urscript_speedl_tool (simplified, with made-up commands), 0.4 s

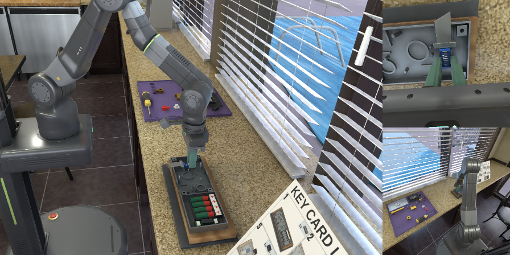R 32 620 835, 0 100 0, -23 0 97, 15. Base. Camera 1544, 3 51 86, 100 -5 0

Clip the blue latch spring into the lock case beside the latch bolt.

speedl(in_tool([0.001, 0.001, 0.025, 0.00, 0.00, 0.00]), a=5)
rq_move(255)
set_base([0.000, 0.000, 0.000])
